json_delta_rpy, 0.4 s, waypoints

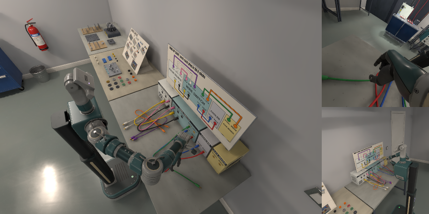R 410 -432 966, 1 -26 -96, -98 -19 4, 19, tips 15 23 124, 15 70 126, 6 43 74, -10 40 66, -21 39 60. Base. Camera 158 -684 1979, 31 57 -76, 88 -48 1

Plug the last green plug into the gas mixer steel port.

{"arm": {"position": {"x": 81.4, "y": -122.7, "z": -12.7}, "rotation": {"roll": -13.1, "pitch": -2.9, "yaw": 12.2}, "grip": 0.18, "thumb": {"thumb_x": 0.0, "thumb_y": 1.0, "thumb_z": 0.0}, "index": {"index_x": 0.4, "index_y": -0.9, "index_z": -0.3}, "middle": {"middle_x": 0.0, "middle_y": 0.5, "middle_z": 0.3}, "ring": {"ring_x": 0.0, "ring_y": 1.0, "ring_z": -0.5}, "little": {"little_x": 0.0, "little_y": 1.0, "little_z": 0.1}}, "base": {"forward": 0.2, "left": 0.0, "turn_left": 0.0}}
